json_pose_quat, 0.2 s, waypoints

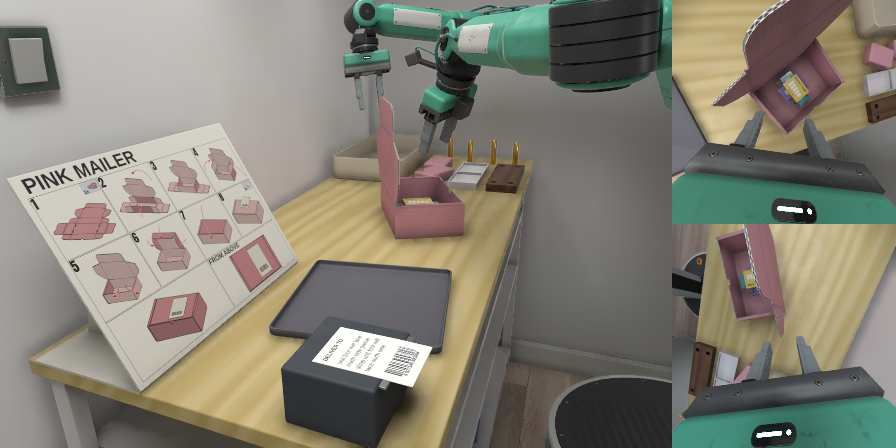R 751 -179 251, -14 23 -96, 96 27 -8, 36. L 584 62 205, 25 -35 -90, -56 -81 16, 60. Base. Camera 545 1101 407, 22 -91 -34, -97 -22 -4
{"right": {"position": [0.751, -0.179, 0.251], "rotation": [0.126, -0.602, -0.787, -0.048], "gripper": 0.036}, "left": {"position": [0.584, 0.062, 0.205], "rotation": [0.138, 0.937, -0.272, 0.171], "gripper": 0.060}, "base": [0.000, 0.000, 0.000]}

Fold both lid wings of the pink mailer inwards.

{"left": {"position": [0.583, 0.086, 0.218], "rotation": [0.160, 0.907, -0.338, 0.195]}}
